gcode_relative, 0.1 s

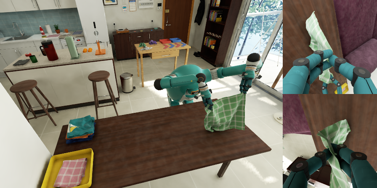R 568 -116 255, 38 28 -88, -92 7 -38, 0, tips 0 -4 146, 12 4 148, -12 6 147. L 572 119 358, 42 -33 -85, 81 -28 51, 0, tips 0 6 145, 12 -3 147, -12 -3 147. Base. Camera 1253 -731 959, -81 14 -58, 20 98 -5

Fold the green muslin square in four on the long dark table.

T1 G91 G1 X1.6 Y-2.3 Z9.9 A-2.2 B-1.0 C-0.6 S0.0
T2 G91 G1 X0.7 Y2.5 Z-0.5 A-1.9 B0.3 C1.1 S0.0
